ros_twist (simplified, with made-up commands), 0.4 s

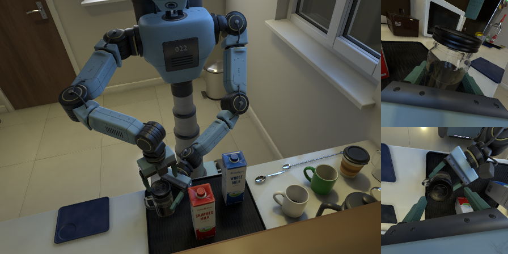R 508 -170 176, 0 1 -100, -33 94 1, 91. L 515 -185 59, 72 -68 -16, -68 -73 3, 80. Camera 1083 -140 917, -73 11 -67, 21 97 -7

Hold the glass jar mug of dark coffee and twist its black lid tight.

right_twist: {linear: {x: 0.008, y: -0.022, z: -0.075}, angular: {x: 0.00, y: 0.00, z: -0.01}}
right_gripper: {position: 0.082}
left_twist: {linear: {x: 0.001, y: 0.000, z: 0.000}, angular: {x: 0.00, y: 0.00, z: 0.00}}
left_gripper: {position: 0.070}
